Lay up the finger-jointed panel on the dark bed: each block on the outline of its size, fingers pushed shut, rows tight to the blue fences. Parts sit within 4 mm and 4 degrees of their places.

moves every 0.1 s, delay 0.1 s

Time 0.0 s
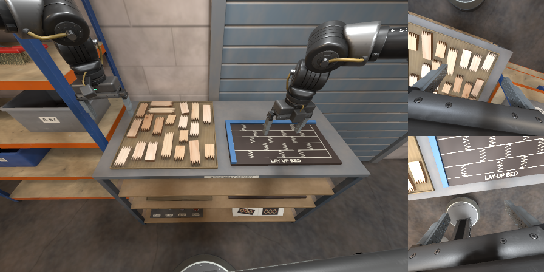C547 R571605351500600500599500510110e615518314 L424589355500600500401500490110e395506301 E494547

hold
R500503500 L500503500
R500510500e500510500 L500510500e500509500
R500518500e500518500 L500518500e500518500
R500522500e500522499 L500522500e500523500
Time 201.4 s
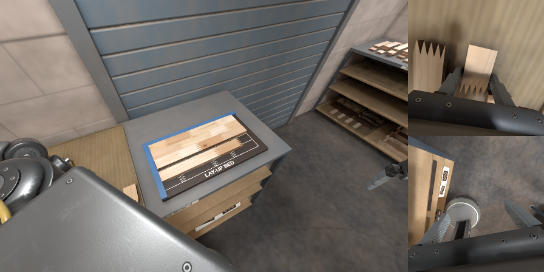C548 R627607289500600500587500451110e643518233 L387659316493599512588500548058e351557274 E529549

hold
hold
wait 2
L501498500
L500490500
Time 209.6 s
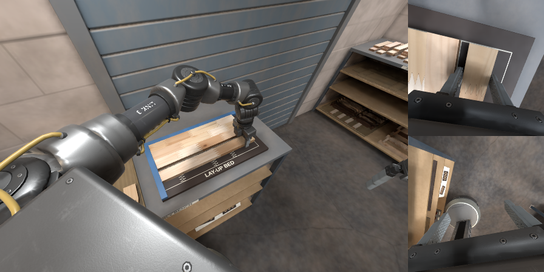C548 R627606289500600500587500451110e642518233 L549655377512599506546500411054e488562350 E529549

L487476484499500502500
L476483472498500503500
L469493462498500504500
L464500454497500505500
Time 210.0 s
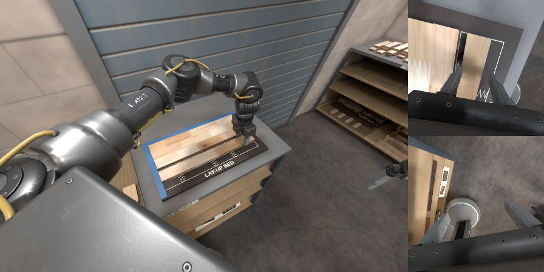C548 R627607289500600500587500451110e642518233 L544646372510599505546500411054e482556354 E529549

L462503452497500505500e476499509
L463503452497500505500e480492506
L464503454497500505500e486492505
L468507462497500504500
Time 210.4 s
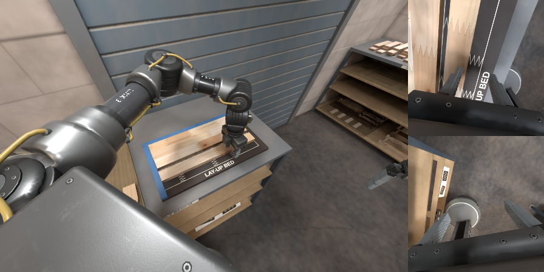C548 R627606289500600500587500451110e643518233 L532646356505600503546500411054e471554358 E529549

L472518474
L479520489498500502500
L483519500
L487512509
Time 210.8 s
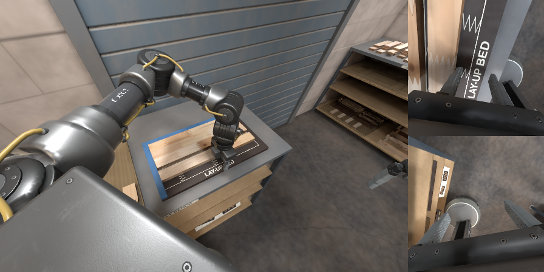C548 R627605289500600500587500451110e642518233 L518650342501600500546500411054e466556359 E529549

L489506513
L492501513
hold
hold
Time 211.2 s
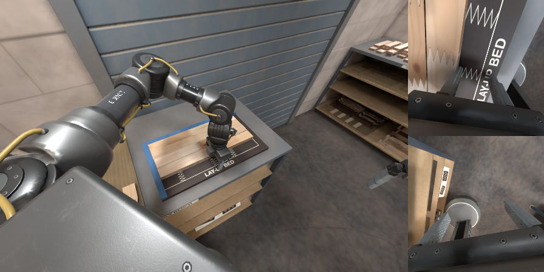C548 R627605289500600500587500451110e642518233 L514654346500600499546499411053e461558360 E529549

hold
hold
L500498500
L501496498
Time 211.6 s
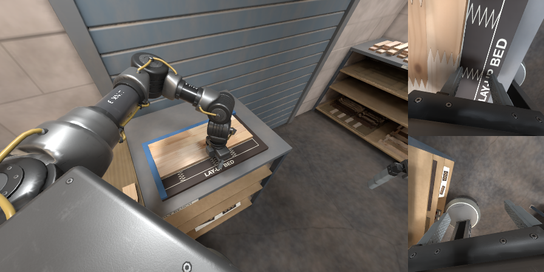C548 R627605289500600500587500451110e642518233 L514653347500600499546499411053e461558360 E529549

L502488498
L500481498501499500500
L492477501501496500500e491481502
L480479505500491500504e481475502
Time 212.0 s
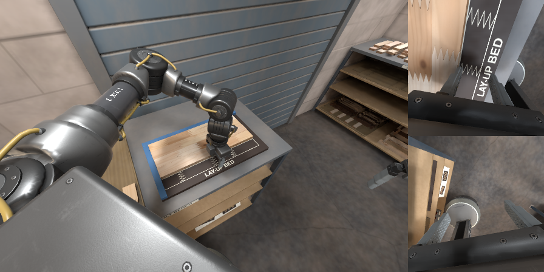C548 R627605289500600500587500451110e642518233 L514648346500600500547500412054e461555360 E529549

L469485509499486500500e469481503
L462493512499483500500e463489502
L458498513500482500500e457498501
L458498513500481500500e455500499
